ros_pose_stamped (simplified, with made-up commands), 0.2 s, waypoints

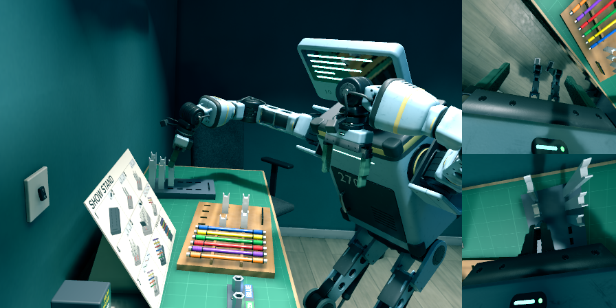R 550 -537 128, 31 -16 -94, -44 -90 0, 9. L 398 169 290, 0 0 -100, 0 -100 0, 110. Base. Camera 1175 856 601, -52 -81 -27, -85 52 6
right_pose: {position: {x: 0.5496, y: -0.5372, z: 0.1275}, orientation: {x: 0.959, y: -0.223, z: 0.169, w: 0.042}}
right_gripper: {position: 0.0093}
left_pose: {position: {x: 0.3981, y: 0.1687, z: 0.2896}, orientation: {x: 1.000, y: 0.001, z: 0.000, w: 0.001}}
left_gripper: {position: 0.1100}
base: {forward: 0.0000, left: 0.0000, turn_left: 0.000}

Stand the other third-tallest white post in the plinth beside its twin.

right_pose: {position: {x: 0.5491, y: -0.5394, z: 0.1221}, orientation: {x: 0.959, y: -0.224, z: 0.170, w: 0.042}}
right_gripper: {position: 0.0003}
left_pose: {position: {x: 0.3981, y: 0.1689, z: 0.2894}, orientation: {x: 1.000, y: 0.001, z: 0.000, w: 0.001}}
base: {forward: 0.0001, left: 0.0000, turn_left: 0.000}
